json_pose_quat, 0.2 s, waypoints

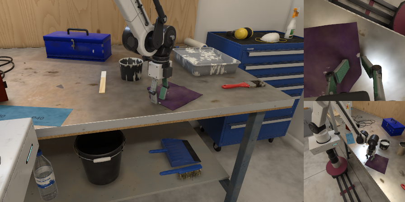R 563 359 891, 0 1 -100, -85 -52 0, 36. Base. Camera 322 -373 1290, 25 85 -47, 96 -26 3
{"arm": {"position": [0.563, 0.359, 0.891], "rotation": [0.003, -0.872, 0.490, 0.001], "gripper": 0.036}, "base": [0.000, 0.000, 0.000]}

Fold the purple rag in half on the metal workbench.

{"arm": {"position": [0.564, 0.360, 0.889], "rotation": [0.000, -0.872, 0.490, 0.000], "gripper": 0.035}}
